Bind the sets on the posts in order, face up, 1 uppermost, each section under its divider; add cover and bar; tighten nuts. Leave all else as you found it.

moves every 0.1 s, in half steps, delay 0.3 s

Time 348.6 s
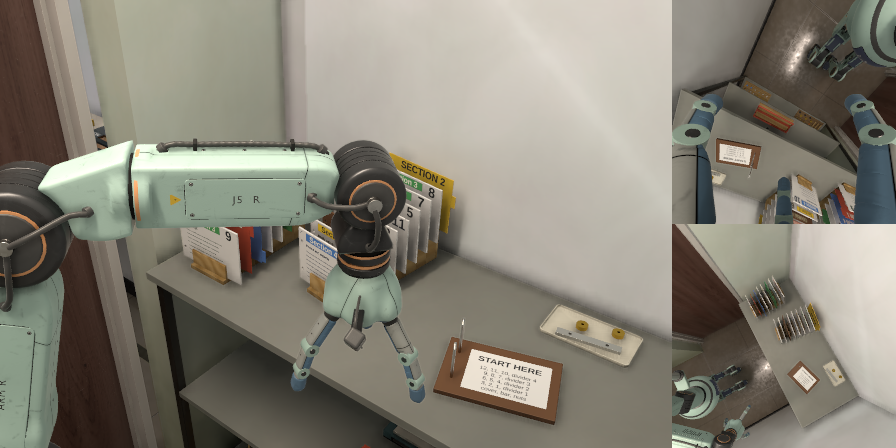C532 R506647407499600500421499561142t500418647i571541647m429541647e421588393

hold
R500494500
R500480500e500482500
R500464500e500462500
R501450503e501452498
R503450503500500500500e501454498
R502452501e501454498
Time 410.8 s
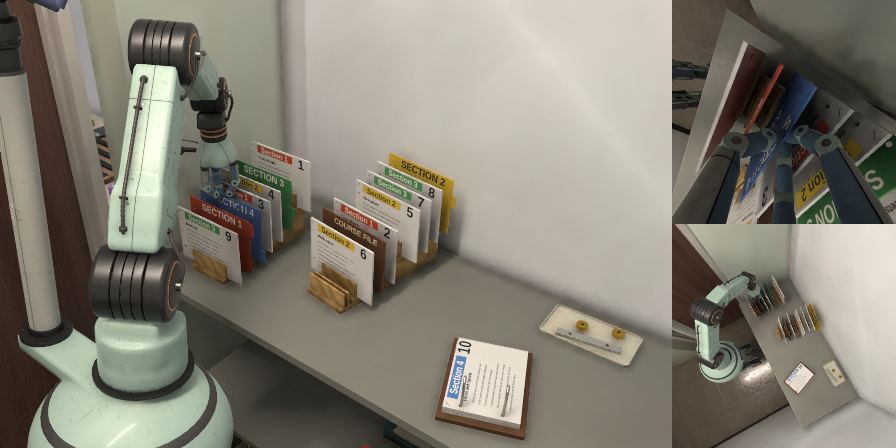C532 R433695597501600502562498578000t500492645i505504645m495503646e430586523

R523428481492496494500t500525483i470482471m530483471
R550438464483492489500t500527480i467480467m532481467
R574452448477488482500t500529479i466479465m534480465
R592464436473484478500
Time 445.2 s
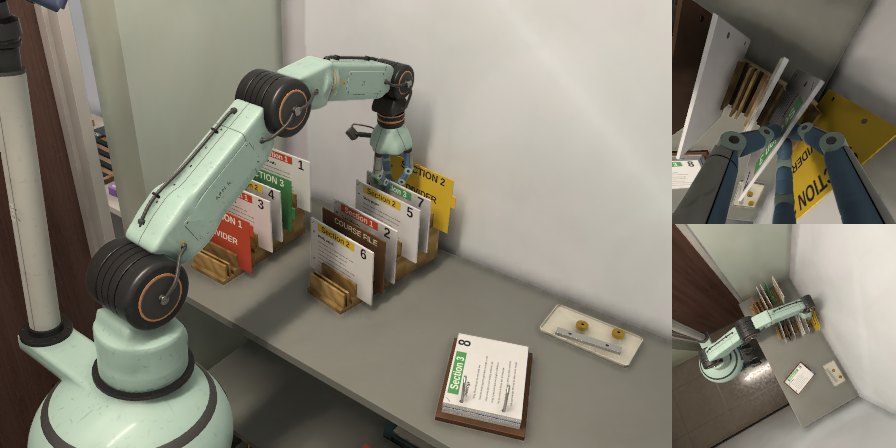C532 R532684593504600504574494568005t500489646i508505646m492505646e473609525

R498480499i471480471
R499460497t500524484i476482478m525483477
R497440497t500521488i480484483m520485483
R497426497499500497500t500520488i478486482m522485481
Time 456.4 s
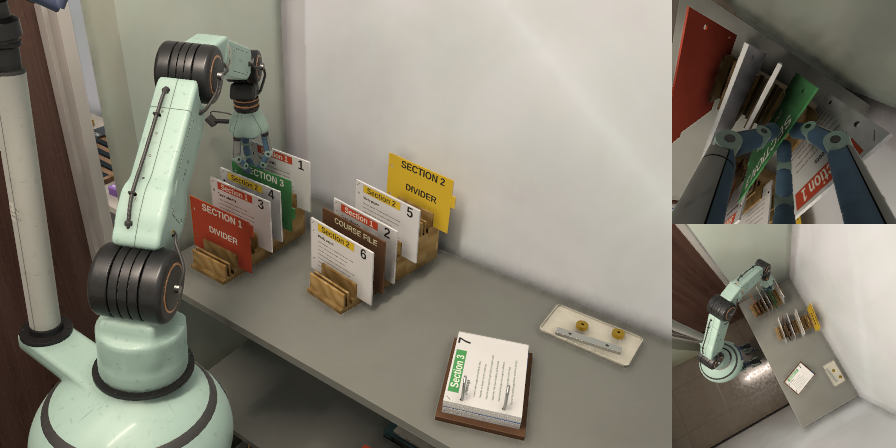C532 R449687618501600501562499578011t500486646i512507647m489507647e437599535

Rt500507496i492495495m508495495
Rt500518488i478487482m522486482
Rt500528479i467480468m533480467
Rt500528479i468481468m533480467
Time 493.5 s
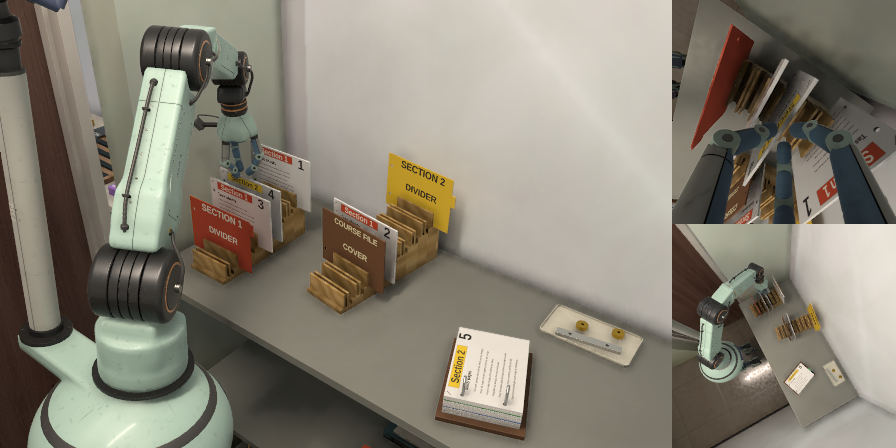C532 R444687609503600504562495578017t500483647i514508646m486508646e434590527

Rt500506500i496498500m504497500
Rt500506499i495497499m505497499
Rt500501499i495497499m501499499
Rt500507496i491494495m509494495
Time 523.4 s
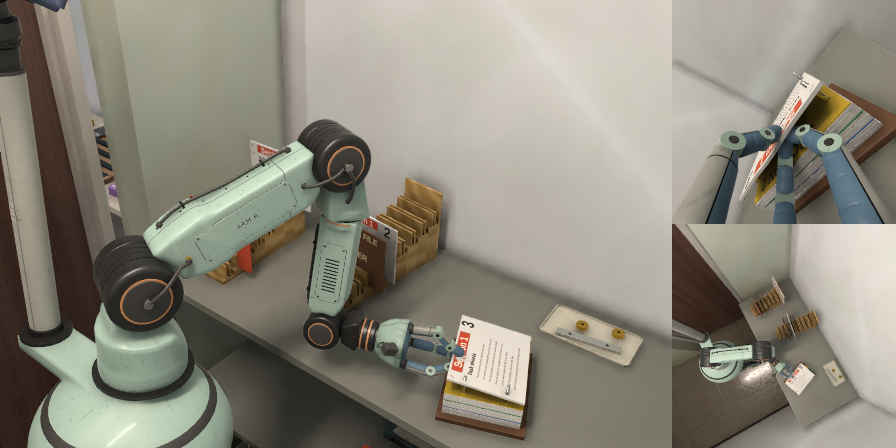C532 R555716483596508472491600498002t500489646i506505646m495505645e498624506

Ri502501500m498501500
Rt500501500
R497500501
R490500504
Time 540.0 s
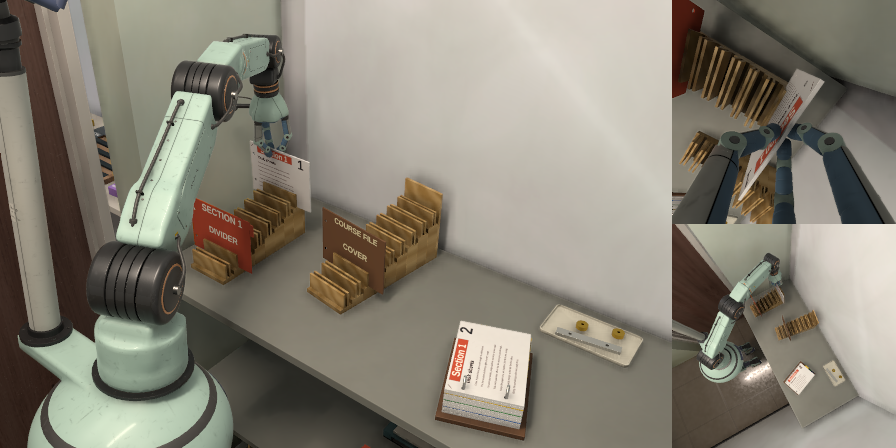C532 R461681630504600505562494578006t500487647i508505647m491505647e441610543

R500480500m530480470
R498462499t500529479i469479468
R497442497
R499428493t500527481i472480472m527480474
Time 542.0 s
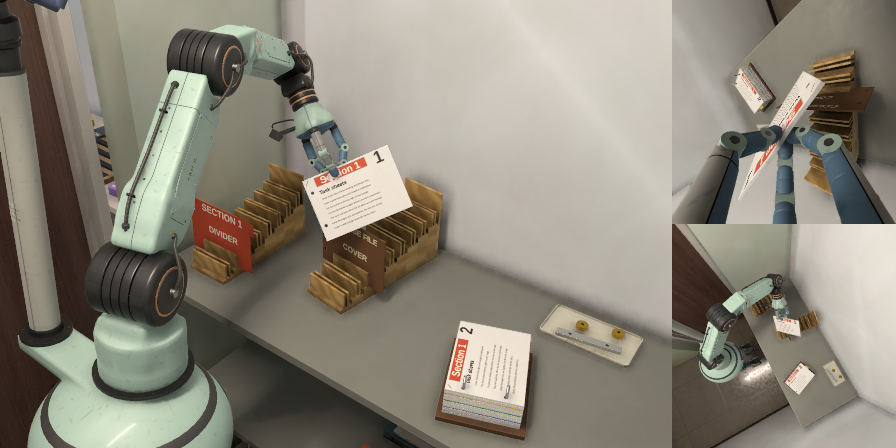C532 R501666566542573446515554583000t500491645i505505645m495505644e446591524

R560544393456468486500
R560546393456468486500
R561548391458470487500
R561548391458470487500
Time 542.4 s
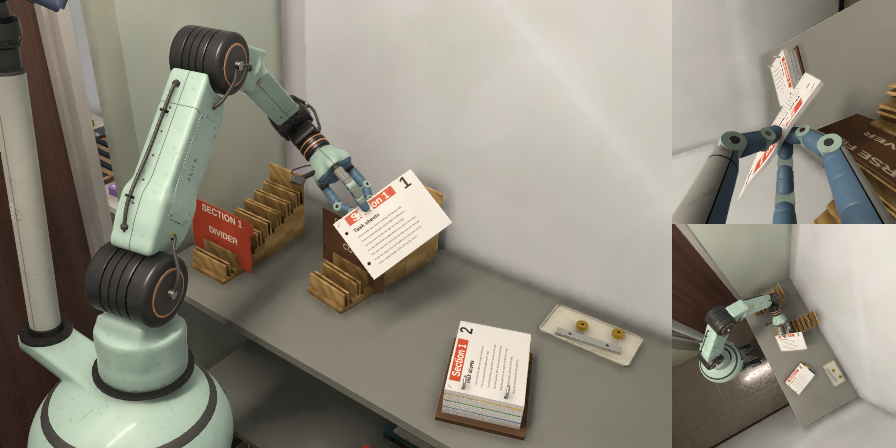C532 R516674542563548439504577564000t500491645i505505645m495505644e449588520

R563550390460470487500
R563550390460470487500
R562550389462472488500
R561552391465474490500
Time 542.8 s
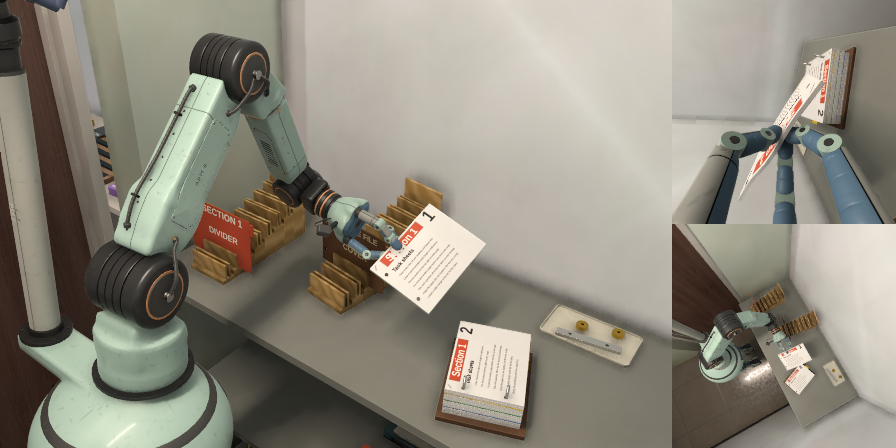C532 R530682519580521444502593537000t500491645i505505645m495505644e457592519

R558552398471478492500
R553550405473480493500
R542548420478482495500
R532544440484486496500
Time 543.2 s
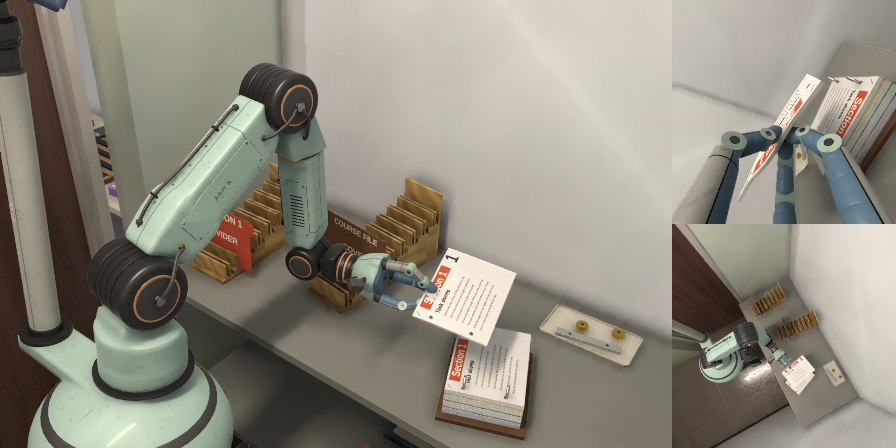C532 R545692496591500458505599511000t500491645i505505645m495505644e476604517

R516538468
R505530489t500524484i473482475m527483476
R500516500t500520488i477484480m523485481
hold
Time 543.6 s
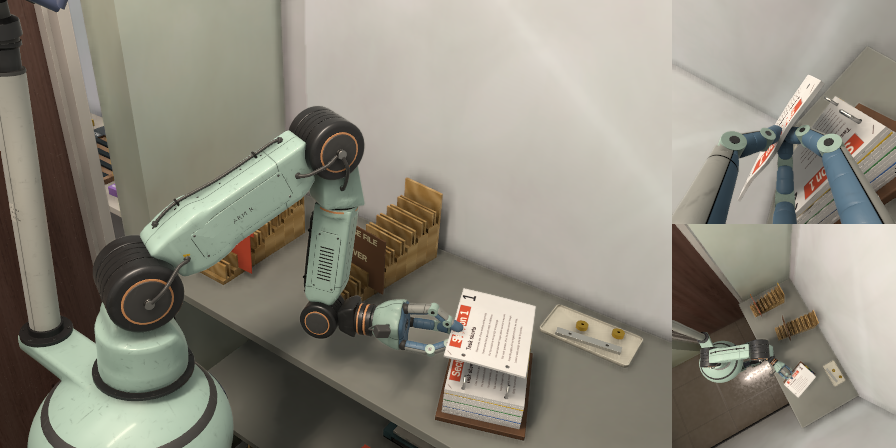C532 R554701481595491469509600497000t500491645i505505645m495505644e495619506

Rt500521487
hold
R500502500498500499500
R502516505496498498500
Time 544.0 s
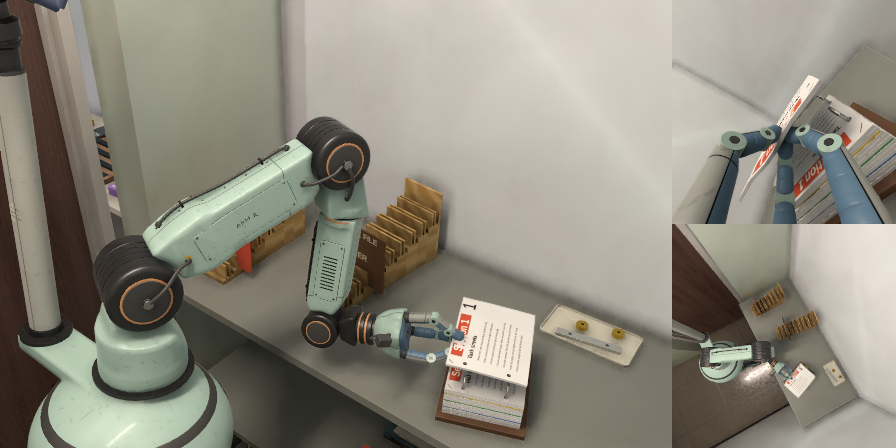C532 R554704481595491470509600497000t500490646i506505645m495505645e498624506

R505530509494498498500
R506534507494498498500
R506530507496498498500
R503524503
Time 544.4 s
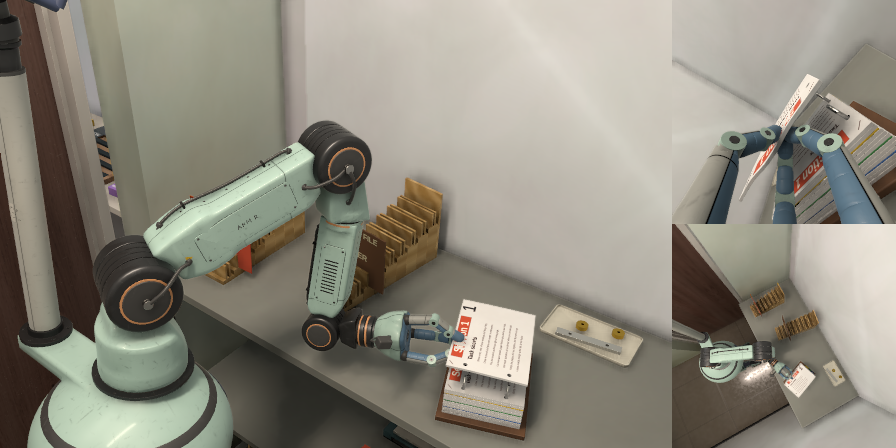C532 R554706482595489470510599496000t500490646i506505645m495505645e499626506

R500520500
R500512500501500498500
R500506500
R500504500502500501500t500524485i473483476m526484477
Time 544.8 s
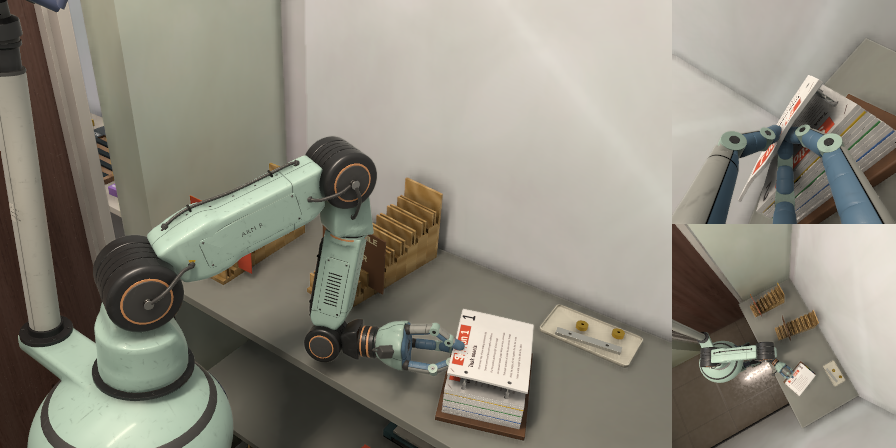C532 R555712483595488472511599493000t500490646i506505645m495505645e501633507

R500504500504500502500t500527482i471481472m529482473
R499502502507500503500t500529478i468480467m531481468
R499502502509500504500
Rt500529479m531481469
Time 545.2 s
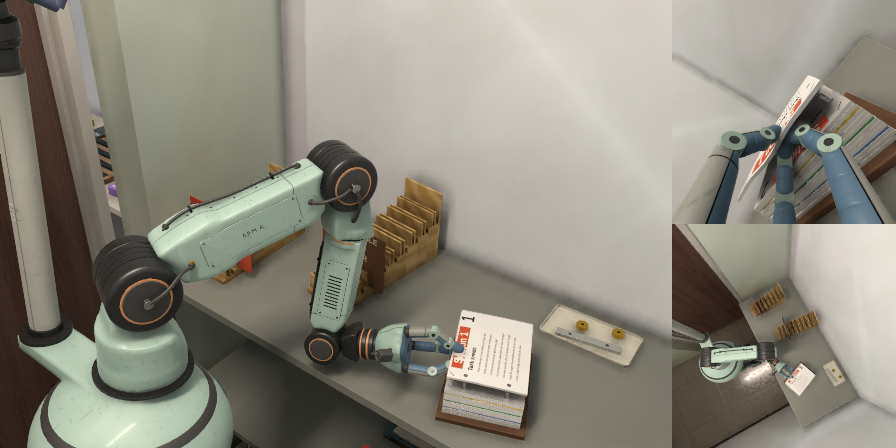C532 R555713483595488471512599495000t500490646i506504645m495504645e502635508

hold
R502502501
hold
hold
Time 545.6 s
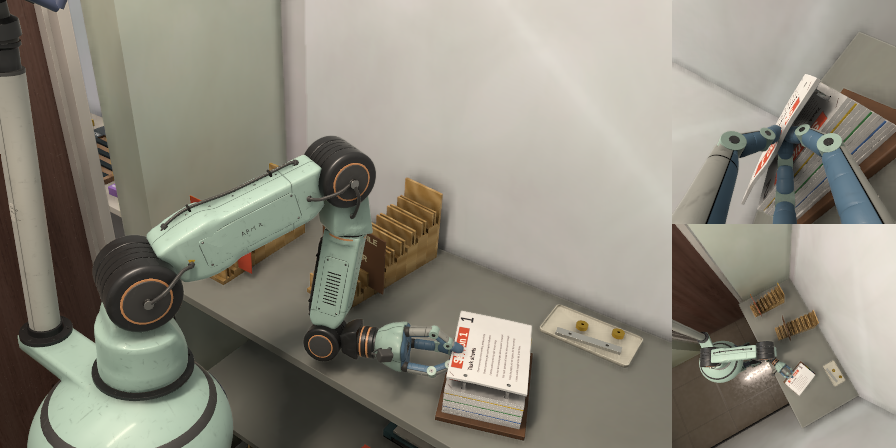C532 R555714483595490471510600499000t500490645i506504645m496505644e501633508

R502502501500502500500
R502502501497502501500
R500502500
hold
R500502500
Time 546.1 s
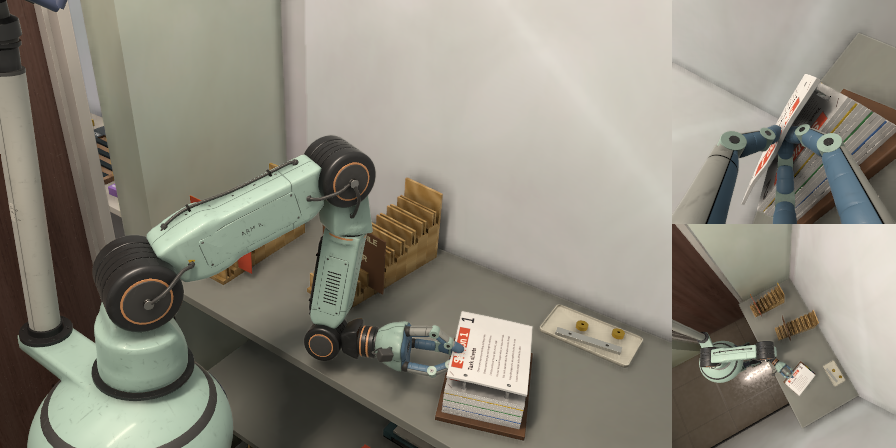C532 R555714483595490470510600498000t500490645i506504645m496505644e501633508

R502502501
R503502499
hold
Rm531480468
R499504497
R498504499
Ri468481467
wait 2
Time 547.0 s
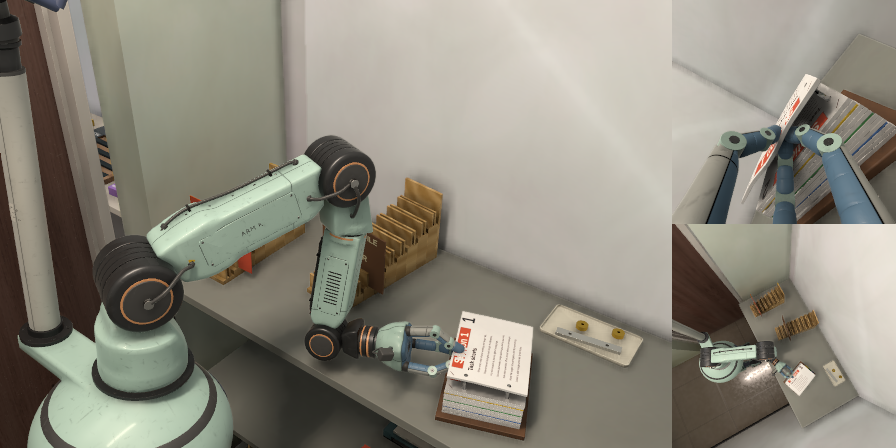C532 R555714483595490470509600498000t500490645i506504645m496505644e501633508

R502496501511500511500
R502492501517502520500
R500492500515502521500
R500496500509500519500
R500500500504500512500t500526482i470482472m528481473
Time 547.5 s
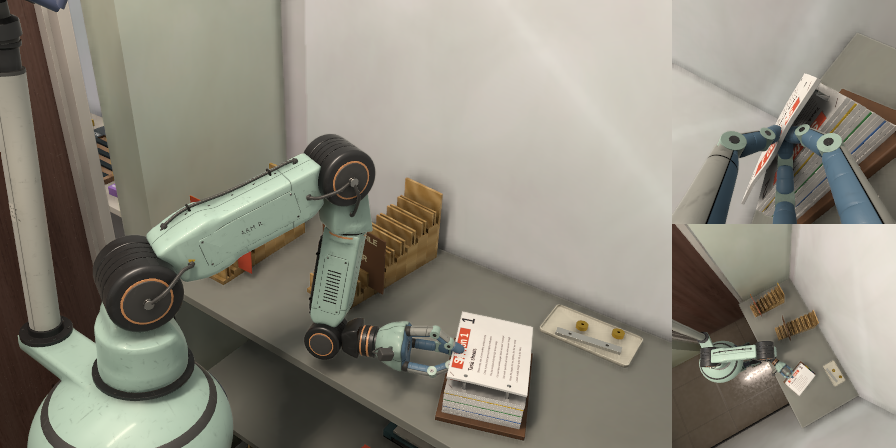C532 R555713483595497470504600503000t500490645i506504645m496505644e499627508

Rt500525483i471482473m527482474
Rt500520487i476485480m522485481
hold
hold
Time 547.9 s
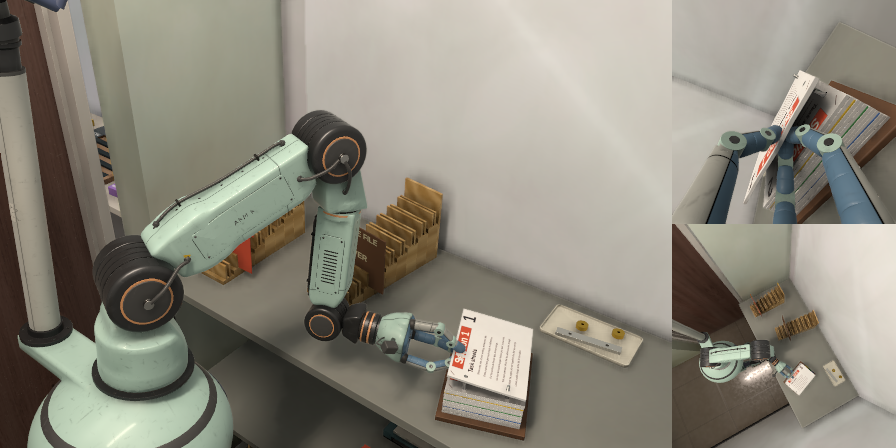C532 R555713483595509469493599508000t500490645i506504645m496505644e496621506

Rt500521487
hold
R503502499
R503504499t500511494i487492491m512492491
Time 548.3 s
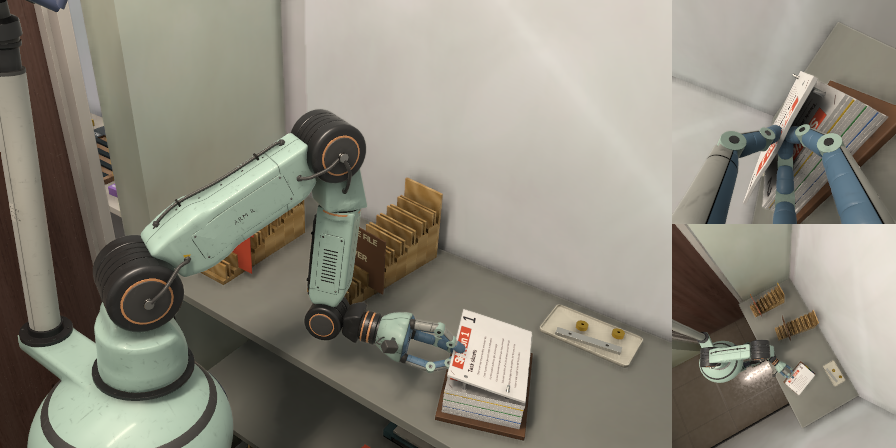C532 R555713483595509469493599508000t500490645i506504645m495505644e496621506

Rt500499500i499500500m501500500
Rt500498500i502501500m499501500
R501500498t500496500i503502500m497502500
Ri503502500m497501500
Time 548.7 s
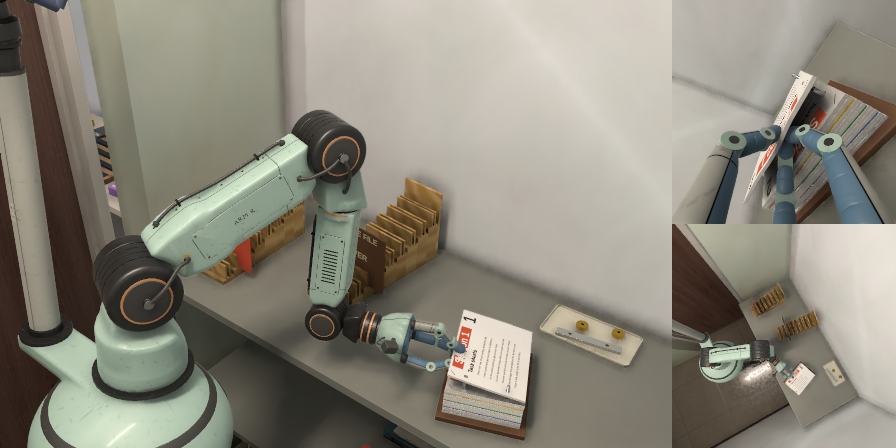C532 R555713483595509469493599508000t500490646i506504645m495505645e496621506

Ri502501500m497501500
Rt500498500
Ri502501500
R495500502
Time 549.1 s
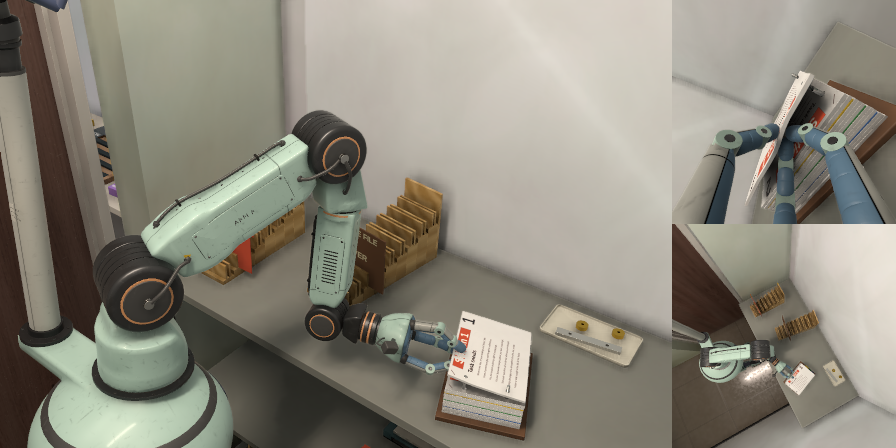C532 R555713483595509469493599508008t500485646i509506645m492507645e497621506

R483500504
R470496509
R458490517t500501500i502501500m498501500
R447482523504504502500t500500501i503501501m496501501
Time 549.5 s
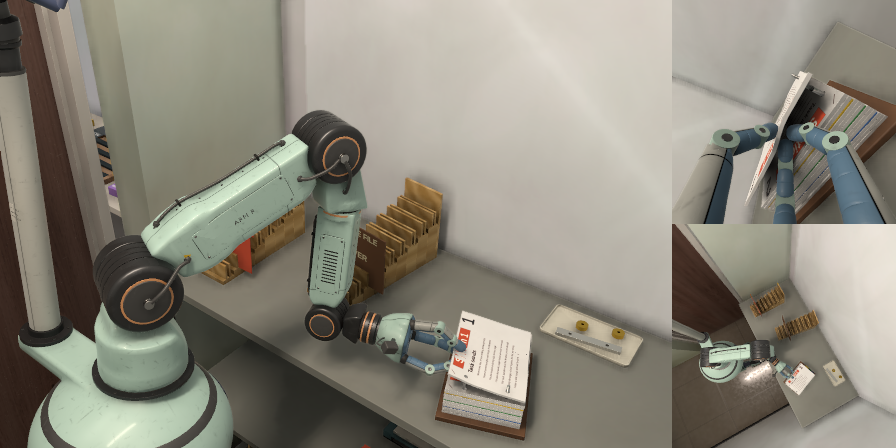C532 R554713483595509469493599508011t500484646i511507645m491508645e496621507

R440474534510508502500
R435468546516514504500m497500501
R430466558521520507500t500499500m498500501
R425464566527526509500m498500501
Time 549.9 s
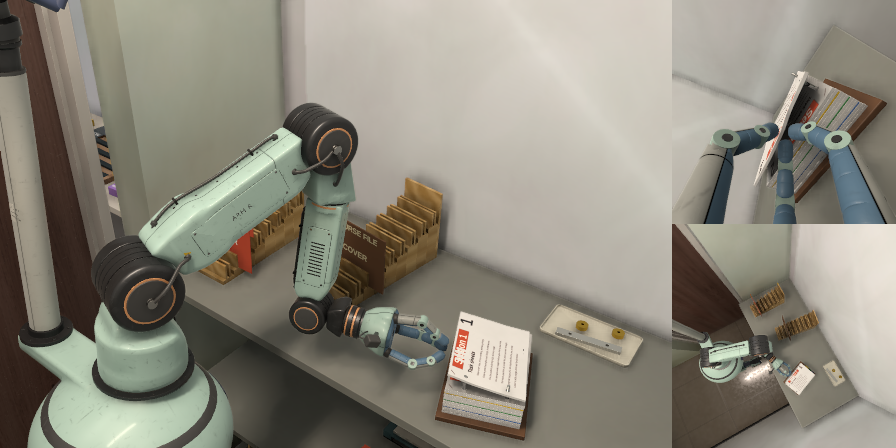C532 R546711486594510468492599509013t500484646i512508645m489508645e492618512

R422462573530528511500
R419460579534532512500i501500500
R415460584538534514500
R411462588540536513500
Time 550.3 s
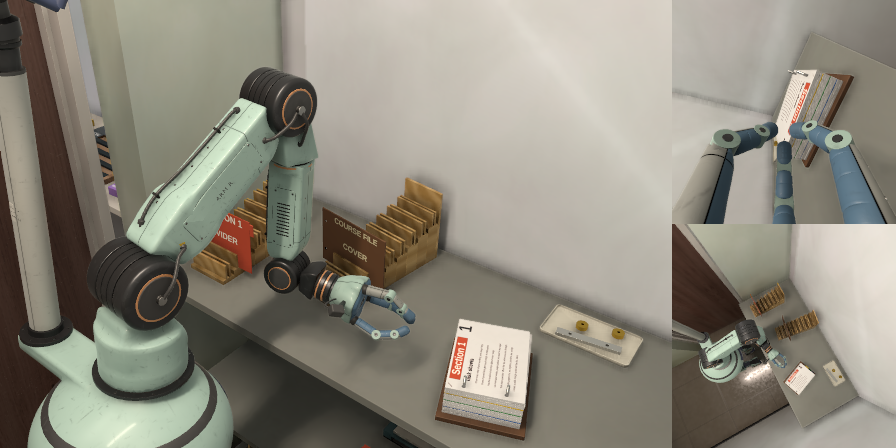C532 R528703499587522456490595528017t500483646i514508646m486508646e467601522

R413464589540536514500
R412466591540536514500
R409470592540538514500
R408472590541538515500
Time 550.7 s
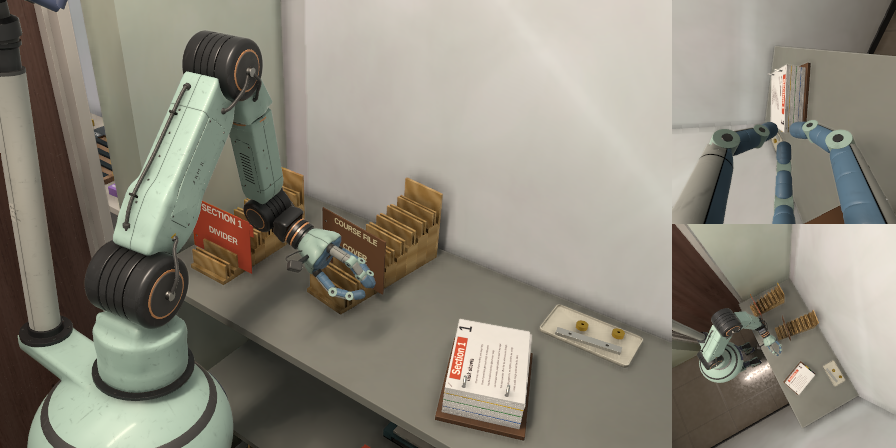C532 R508695517572543446493583556018t500483646i515508646m486508647e448587518

R408476590541536515500
R408480590540536514500
R406482589540536514500
R406486589541538515500
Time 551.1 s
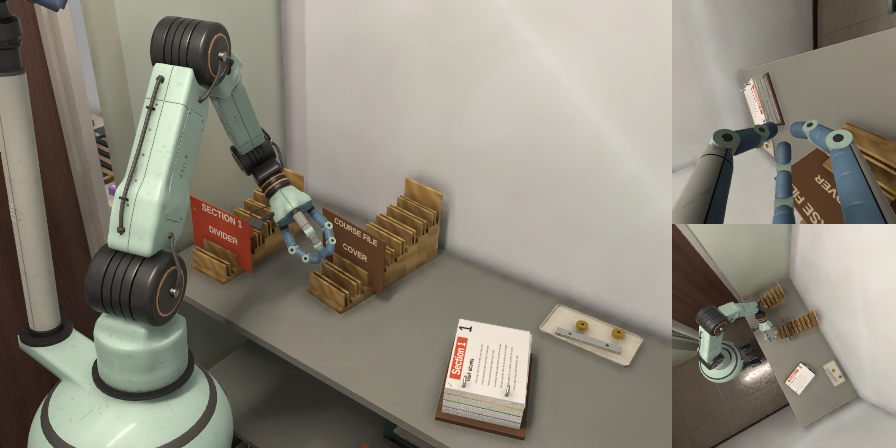C532 R490690534553564445502565576018t500483646i515508646m486508647e442583515

R407490587541538515500
R407494587541536515500
R405496586541536515500
R409500583538534514500
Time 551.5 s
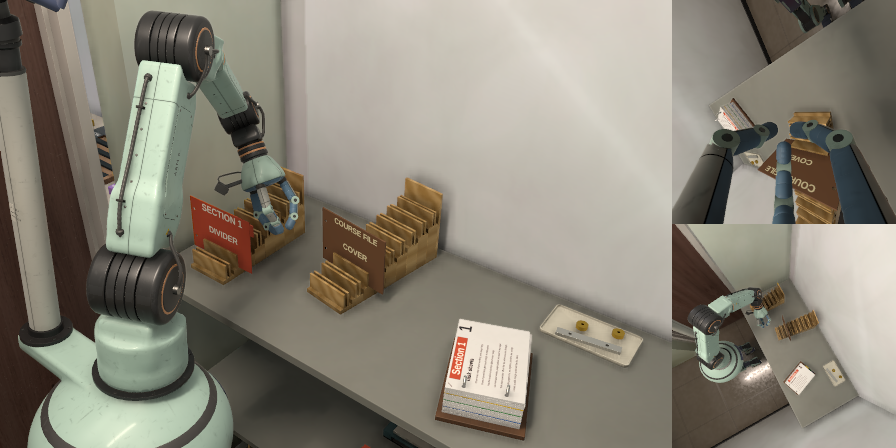C532 R468687553532584455519541589018t500483646i515508646m486508647e436581514

R413502578536532513500
R420506573534530512500
R429508566532528511500
R443510554527522509500
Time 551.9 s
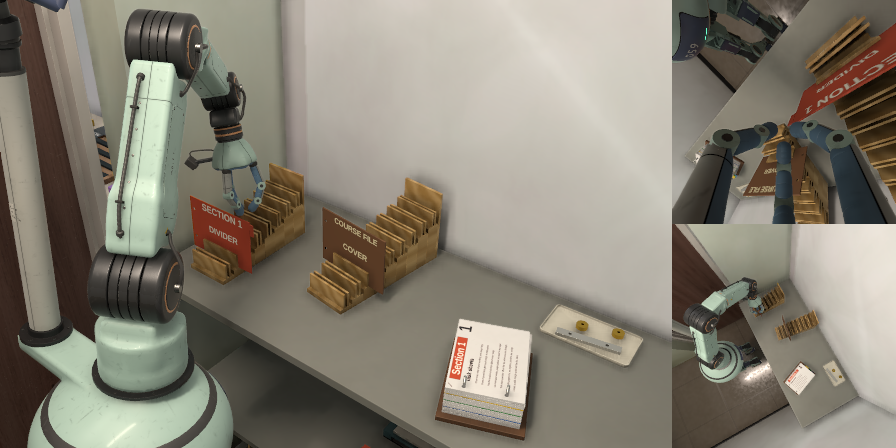C532 R447687571514596475540517590018t500483646i515508646m486508647e432580514

R455510544521518507500
R471508529513512505500
R488502512
R498500504504500502500
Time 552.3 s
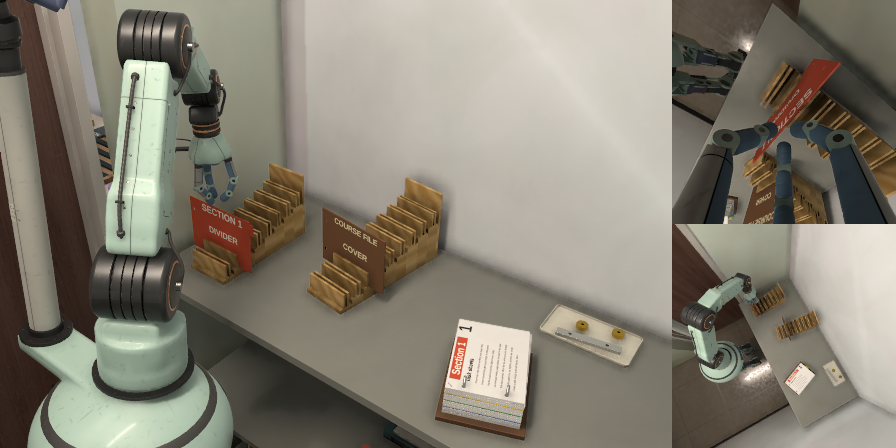C532 R431688585504600495557502582018t500483646i515508646m486508647e429580514

hold
hold
R501522503500502500500
R501542507500504500500
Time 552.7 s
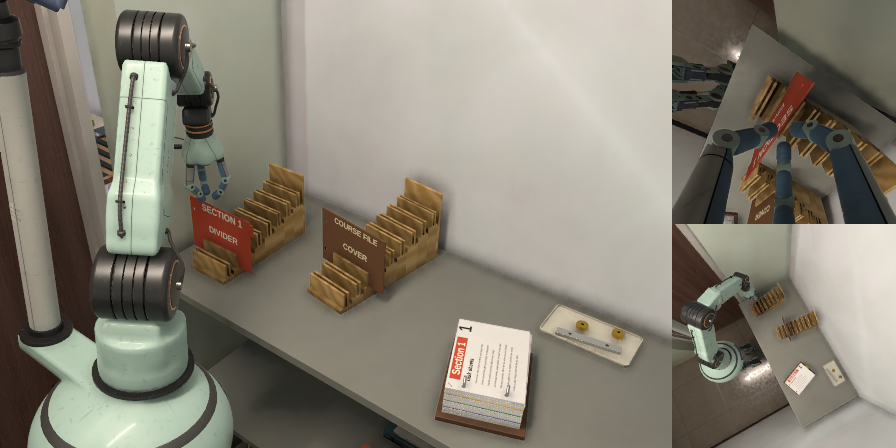C532 R427689589501600501561498579018t500483646i515508646m486508647e428581515

R501542507
R501530503t500505500i496498500m504498500
R501516498
R501506498t500505500i496498500m505497500
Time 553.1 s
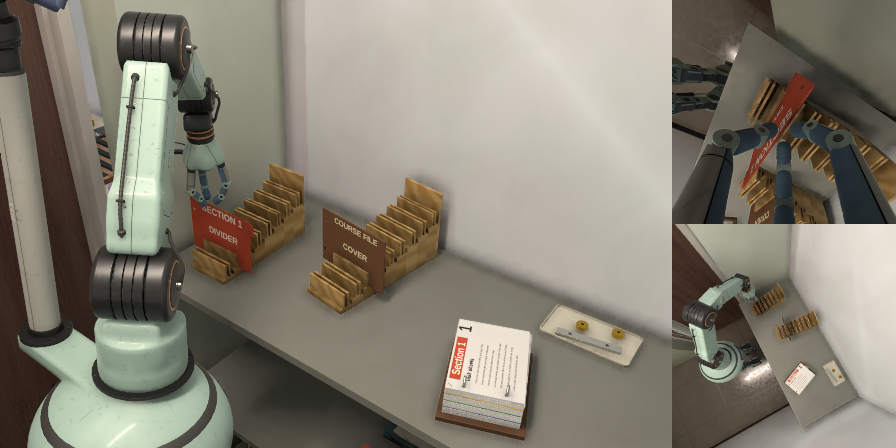C532 R427694590501600502562498578018t500483646i515508646m486508647e428582518

Rt500505500i496498500m505497500
Rt500505500i496498500m505497500
Rt500501500i496498500m505497500
Rt500506497i493495496m508495495
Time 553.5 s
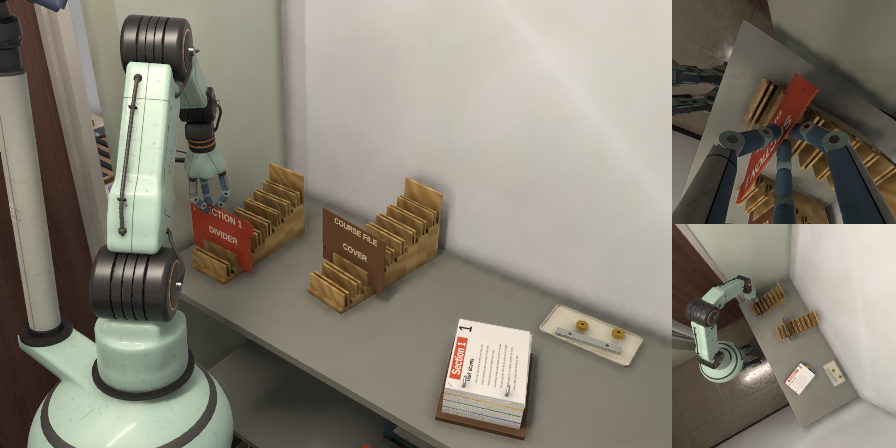C532 R427698590501600502562498578008t500488647i511506646m490506647e428584520

Rt500518489i479487484m522487483
Rt500528480i469481471m532481469
Rt500528480i470482471m531481469
R500496500t500522485i477485480m525484478
